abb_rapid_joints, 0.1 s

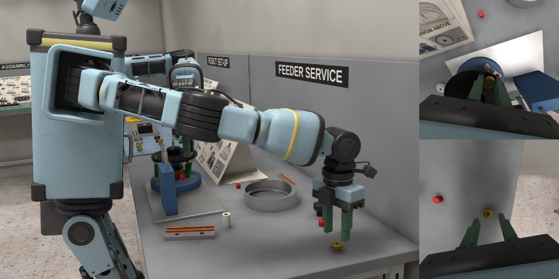R joints 83 51 -93 51 -88 73 -15, 522 -522 49, -1 0 -100, 27 -96 0, 41. L joints 101 7 -102 114 88 -78 -104, 282 -31 143, 0 0 -100, -51 -86 0, 25. Torso joints 516. Base. Camera 57 -1256 494, 23 94 -24, 97 -25 -6
T_ROB_R: MoveAbsJ [83.2,51.1,-93.4,51.4,-88.2,73.3,-15.5], vmax, fine, tool0;
T_ROB_R: g_MoveTo 41.2;
T_ROB_L: MoveAbsJ [100.6,7.2,-102.3,113.9,87.8,-78.1,-103.9], vmax, fine, tool0;
T_ROB_L: g_MoveTo 24.6;
Set_torso [515.8];
Set_base [0.0,0.0,0.0];

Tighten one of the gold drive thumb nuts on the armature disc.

T_ROB_L: MoveAbsJ [100.5,7.2,-102.3,113.9,87.8,-78.2,-108.2], vmax, fine, tool0;
T_ROB_L: g_MoveTo 0.0;
